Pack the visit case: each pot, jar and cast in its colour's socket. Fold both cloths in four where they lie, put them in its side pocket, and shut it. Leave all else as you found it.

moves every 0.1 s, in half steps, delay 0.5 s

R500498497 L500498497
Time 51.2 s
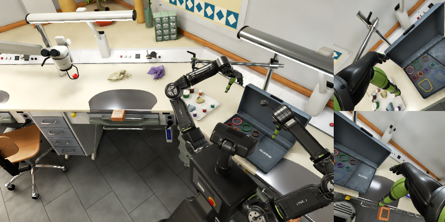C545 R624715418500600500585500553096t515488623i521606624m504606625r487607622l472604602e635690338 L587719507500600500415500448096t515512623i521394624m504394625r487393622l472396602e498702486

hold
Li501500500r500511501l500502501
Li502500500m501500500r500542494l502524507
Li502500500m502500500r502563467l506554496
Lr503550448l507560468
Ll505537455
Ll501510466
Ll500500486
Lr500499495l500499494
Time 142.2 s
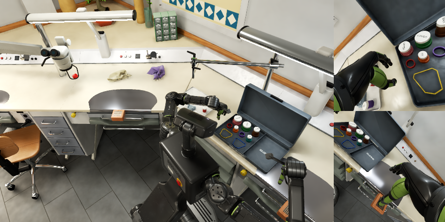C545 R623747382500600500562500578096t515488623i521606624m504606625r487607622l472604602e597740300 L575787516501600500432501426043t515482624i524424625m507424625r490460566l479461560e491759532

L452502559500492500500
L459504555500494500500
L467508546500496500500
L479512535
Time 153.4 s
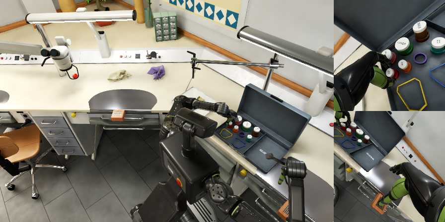C545 R624747382500600500562500578096t515488623i521606624m504606625r487607622l472604602e597740300 L593798504500600500422500438037t515479624i523427625m506428625r490460564l478461559e508765528

L456462522500498500500
L439482529i500499500
L428498532500498500500
L427500534
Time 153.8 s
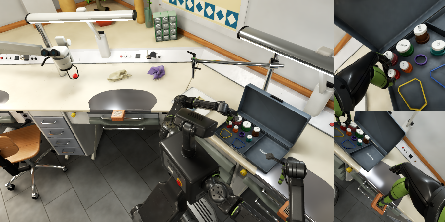C545 R624747382500600500562500578096t515488623i521606624m504606625r487607622l472604602e597740300 L593793504500600500422500438037t515479624i523427625m506428625r490460566l478461559e509762528

L427500534500498500500t500501500m500499500
L425500533500498500500
L425500533500498500500i500499500
L427500534
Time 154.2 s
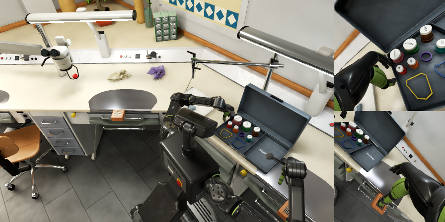C545 R623747382500600500562500578096t515488623i521606624m504606625r487607622l472604602e597740300 L583787509500600500422500437040t515481624i523426625m506426625r490460566l478461559e497760531

L427500534500498500500
L427500534
L427500531500498500500t500501500m500499500
L428500532500498500500
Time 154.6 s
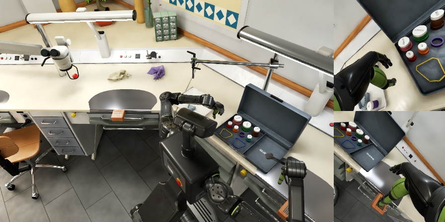C545 R623747382500600500562500578096t515488623i521606624m504606625r487607622l472604602e597740300 L567788516500600500423501436041t515481624i523426625m506425625r490460566l478461559e477758531

L431502532500498500500
L438504533
L454506531499498501500
L473512530e473490482
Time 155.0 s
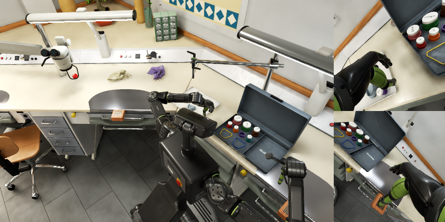C545 R623747382500600500562500578096t515488623i521606624m504606625r487607622l472604602e597740300 L551788524500600500424501435042t515481624i523425625m506425625r490460566l478461559e456751526

L489514525e488500492
L497508519e497500497
L499504510e500502500
hold
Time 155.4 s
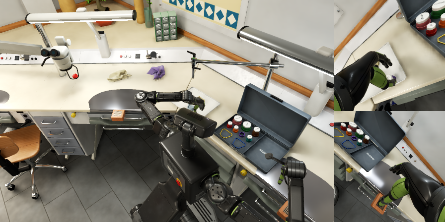C545 R623747382500600500562500578096t515488623i521606624m504606625r487607622l472604602e597740300 L537789530500600500425500434043t514482624i523425625m506424625r490460566l478461559e441743517

hold
hold
hold
hold
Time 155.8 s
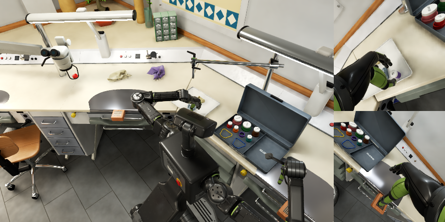C545 R623747382500600500562500578096t515488623i521606624m504606625r487607622l472604602e597740300 L535792535500600500425500434043t514482624i523425625m506424625r490460566l478461559e440743516

L501500499
L503500500
L503500500
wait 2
L500512500t501499500m500501500
L501522499
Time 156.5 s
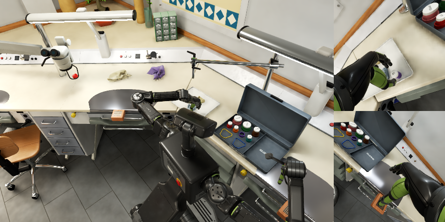C545 R623747382500600500562500578096t515488623i521606624m504606625r487607622l472604602e597740300 L535792535500600500425500434043t514482624i523425625m506424625r490460566l478461559e440744517

L500528500t501494499i500502500m500503499r500500499l501500500
L500524500t500499500i501500500m500501500r500500501
L500516500t500496500i500502500m500502500r500500499
Lt500502500i500501500m500500501r500500501
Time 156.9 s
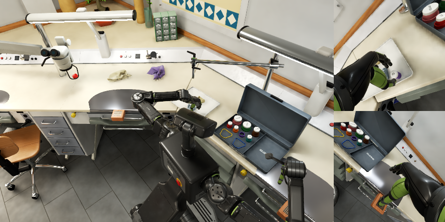C545 R623747382500600500562500578096t515488623i521606624m504606625r487607622l472604602e597740300 L535792535500600500425500434043t514482624i523425625m506424625r490460566l478461559e440744517

hold
Lt500495500i500505500m500506500
Lt500489500i500512500m500513499
Lt500489500i500512500m500513499
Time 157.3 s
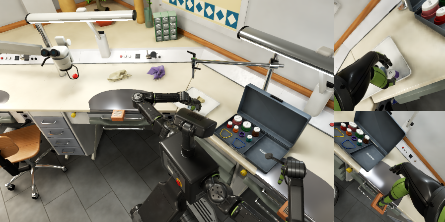C545 R623747382500600500562500578096t515488623i521606624m504606625r487607622l472604602e597740300 L535798535500600499425500434038t515479624i524425625m506426625r490460566l479461559e440744517

Lt500490500i500505500m500506500
Lt499500500i500503500m500502499r500500499
Lt500493498i499503499m500505498
Lt501485495i499507498m500509496r500500497l500500497
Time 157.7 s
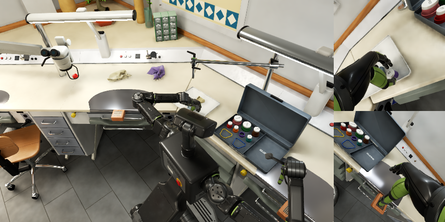C545 R623747382500600500562500578096t515488623i521606624m504606625r487607622l472604602e597740300 L535798535500600499425500434027t515474624i524432625m506432626r490460567l479461559e440744517

Lt502479493i499508497m500511496r500500497
Lt501483495i499507498m500510496r500500497
Lt501487496i499505498m499508497r500500497l501499498
Lr500500497l501499498
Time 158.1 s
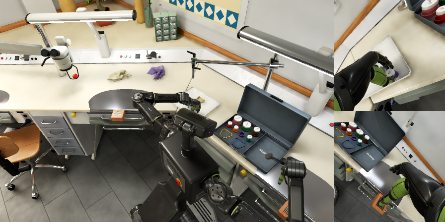C545 R623747382500600500562500578096t515488623i521606624m504606625r487607622l472604602e597740300 L535798535500600500425500434022t515473625i524438626m506435626r490460566l479461559e440744517

Lr500500497l500499498
Lr500500497l500500498
L500498500
L501492499r500499497l500499498
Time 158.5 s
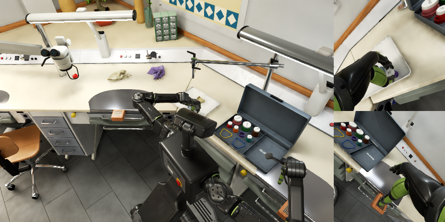C545 R623747382500600500562500578096t515488623i521606624m504606625r487607622l472604602e597740300 L535798535500600500425500434020t516472624i524438625m506435626r490460562l479460556e440744517

L501486499
L501478499
L503470494
L508462483t500487497r500499499l500500499
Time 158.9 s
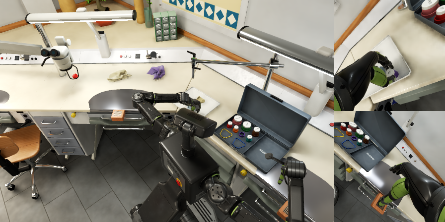C545 R623747382500600500562500578096t515488623i521606624m504606625r487607622l472604602e597740300 L535798535500600500425500434020t516472624i524438625m505435626r490460559l479460553e440744517

L515458468
L526458459
L536464454t500487496r499498499
L554480454t500486496m500509497
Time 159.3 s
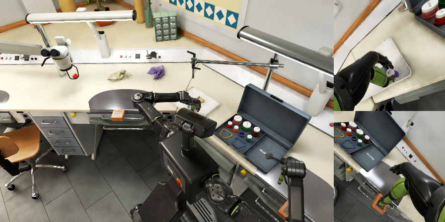C545 R623747382500600500562500578096t515488623i521606624m504606625r487607622l472604602e597740300 L536794534500600500425500434020t516471624i524438625m505435626r490459557l478458552e440744517

L570494455500502500500t500484495i499507498m500510496
L578500455t500486496i499506498m500509496
L578498455500502500500t500487496
L578498455i499505499e612524525
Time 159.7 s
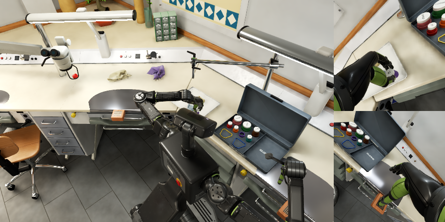C545 R623747382500600500562500578096t515488623i521606624m504606625r487607622l472604602e597740300 L541785526500600500425500434020t516472624i524438625m505435626r490458556l478458551e446747521

L578498455500502500500m501508497
L577498453500502500500
L577498453500502500500
L577498453500502500500
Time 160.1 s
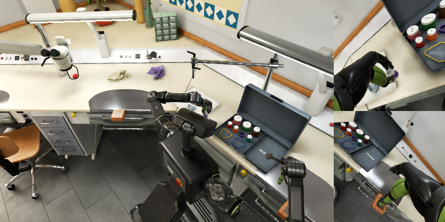C545 R623747382500600500562500578096t515488623i521606624m504606625r487607622l472604602e597740300 L556785517500600500424500435020t515472624i524439625m506436625r490457556l478458551e469755530

L577498453
L575500455500502500500
L574498456
L574498453501502499500
